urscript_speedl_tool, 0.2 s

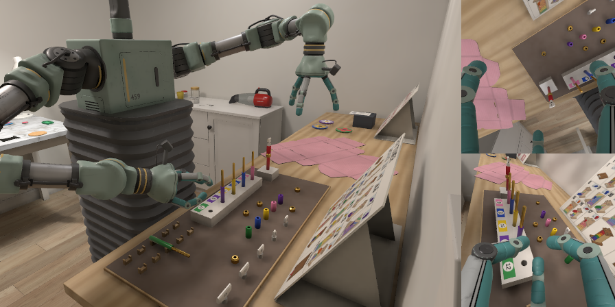R -73 346 679, 80 33 50, 44 24 -87, 28, tips 0 -22 147, 19 11 147, -19 11 147. L 240 179 887, 0 100 0, -54 0 -84, 142, tips 0 82 147, 71 -41 147, -71 -41 147. Base. Camera 1274, 0 35 94, 100 0 0

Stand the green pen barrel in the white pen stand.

speedl(in_tool([-0.016, 0.053, -0.054, -0.39, -0.47, 0.35]), a=5) # right
rq_move(205) # right
set_thumb([0.000, 0.000, 0.000]) # right
set_index([0.000, 0.000, 0.000]) # right
set_middle([0.000, 0.000, 0.000]) # right
speedl(in_tool([0.000, 0.000, 0.000, 0.00, 0.00, 0.00]), a=5) # left
rq_move(0) # left
set_thumb([0.000, 0.000, 0.000]) # left
set_index([0.000, 0.000, 0.000]) # left
set_middle([0.000, 0.000, 0.000]) # left
set_base([0.000, 0.000, 0.00])
